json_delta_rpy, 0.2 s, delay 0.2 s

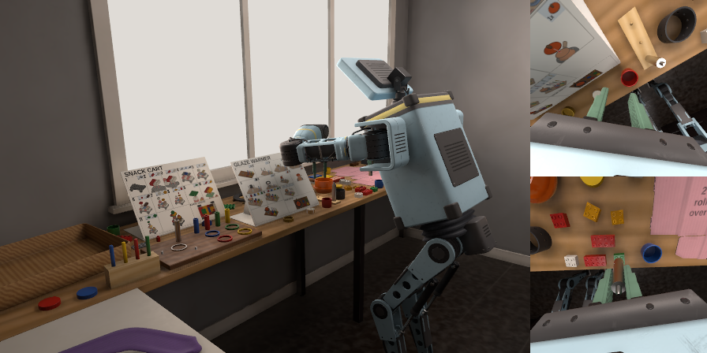R 449 -351 141, 0 1 -100, 19 -98 -1, 19. L 471 57 159, 0 0 -100, -73 -69 0, 36. Base. Camera -703 1503 584, 71 -66 -22, -69 -73 -4

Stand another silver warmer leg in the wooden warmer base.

{"right": {"grip": 0.10}, "left": {"position": {"x": -4.1, "y": -33.6, "z": -1.4}, "rotation": {"roll": 0.3, "pitch": 0.1, "yaw": 6.4}}}
